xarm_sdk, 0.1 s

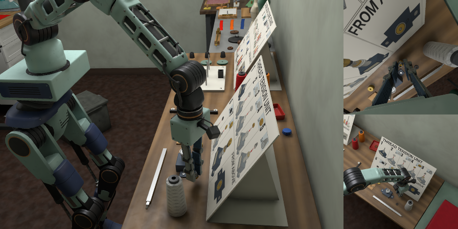R 582 -272 46, 0 0 -100, -41 -91 0, 21. Base. Camera 723 -957 654, -23 83 -52, 97 21 -8
arm.set_servo_cartesian([582.1, -271.8, 46.4, 179.8, -0.3, -24.0])
arm.set_gripper_position(127)
base.move(0.0, 0.0, 0.0)

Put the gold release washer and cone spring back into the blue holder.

arm.set_servo_cartesian([580.3, -268.9, 87.4, 179.7, 0.0, -24.0])
arm.set_gripper_position(68)
base.move(-0.1, 0.0, 0.0)
